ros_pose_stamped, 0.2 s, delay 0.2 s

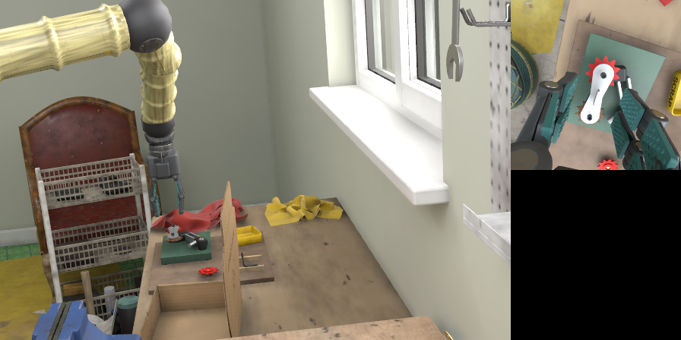R 748 14 137, 0 -1 -100, 88 -48 1, 50. Base. Camera -85 -1774 720, 51 82 -25, 83 -54 -9
pose: {position: {x: 0.7482, y: 0.0137, z: 0.1368}, orientation: {x: 0.861, y: 0.509, z: 0.000, w: 0.004}}
gripper: {position: 0.0500}
base: {forward: 0.0000, left: 0.0000, turn_left: 0.000}

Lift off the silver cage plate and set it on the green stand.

pose: {position: {x: 0.7477, y: 0.0101, z: 0.1292}, orientation: {x: 0.861, y: 0.509, z: -0.001, w: 0.004}}
gripper: {position: 0.0160}
